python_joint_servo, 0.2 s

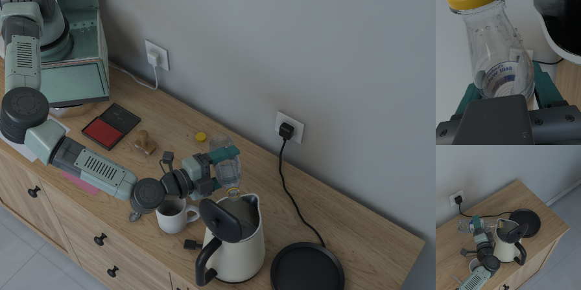R joints 6 93 68 67 17 49 -40, 473 426 210, -33 94 -11, 31 0 -95, 64. Camera 1202 280 1309, -58 9 -81, 15 99 0
arm.servo_j([0.096, 1.621, 1.187, 1.168, 0.295, 0.860, -0.701])
arm.gripper.move(0.064)

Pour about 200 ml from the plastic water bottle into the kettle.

arm.servo_j([0.097, 1.609, 1.194, 1.208, 0.231, 0.796, -0.831])
arm.gripper.move(0.058)
